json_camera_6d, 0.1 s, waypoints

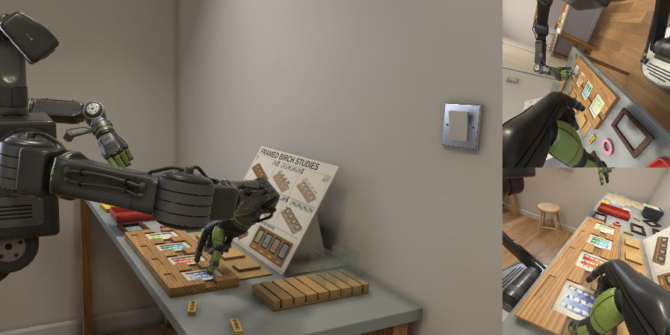R -109 222 1182, -37 93 -2, -43 -15 89, 47, tips 15 4 125, 15 89 126, 6 44 74, -10 41 66, -21 39 59. L -396 27 1562, 38 87 31, -35 -17 92, 64, tips 15 7 124, 15 -100 125, 6 -44 75, -10 -40 66, -22 -39 59. Base. Camera 461, 3 -99 -16
{"right": {"position": [-0.109, 0.222, 1.182], "rotation": [-0.821, -0.342, -0.456, -0.431, -0.150, 0.890], "gripper": 0.047, "thumb": [0.015, 0.004, 0.125], "index": [0.015, 0.089, 0.126], "middle": [0.006, 0.044, 0.074], "ring": [-0.010, 0.041, 0.066], "little": [-0.021, 0.039, 0.059]}, "left": {"position": [-0.396, 0.027, 1.562], "rotation": [-0.855, 0.458, -0.243, -0.352, -0.170, 0.920], "gripper": 0.064, "thumb": [0.015, 0.007, 0.124], "index": [0.015, -0.100, 0.125], "middle": [0.006, -0.044, 0.075], "ring": [-0.010, -0.040, 0.066], "little": [-0.022, -0.039, 0.059]}, "base": [0.000, 0.000, 0.000]}

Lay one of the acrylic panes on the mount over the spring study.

{"right": {"position": [-0.058, 0.208, 1.149], "rotation": [-0.899, 0.054, -0.434, -0.437, -0.158, 0.886], "gripper": 0.053, "thumb": [0.015, 0.000, 0.125], "index": [0.015, 0.093, 0.126], "middle": [0.006, 0.044, 0.074], "ring": [-0.010, 0.041, 0.066], "little": [-0.021, 0.039, 0.059]}, "left": {"position": [-0.396, 0.026, 1.561], "rotation": [-0.855, 0.459, -0.243, -0.353, -0.170, 0.920], "gripper": 0.063, "thumb": [0.015, 0.007, 0.124], "index": [0.015, -0.100, 0.125], "middle": [0.006, -0.044, 0.075], "ring": [-0.010, -0.040, 0.067], "little": [-0.021, -0.039, 0.059]}, "base": [-0.001, 0.000, 0.000]}
